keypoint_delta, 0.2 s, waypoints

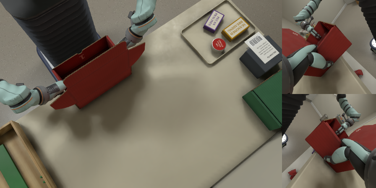R -276 942 287, 18 98 2, 79 -15 60, 5, tips 12 35 104, 18 53 105, 4 54 104. L -72 946 437, -1 99 -12, 81 8 58, 4, tips 12 -39 103, 17 -55 105, 3 -56 105. Base. Camera 966, 1 96 29, 100 -1 0

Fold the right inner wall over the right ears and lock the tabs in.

R503504501498500499490503493t503524488i499484494m500493497 L502505501498499498505500503t501479489i500515495m500510496
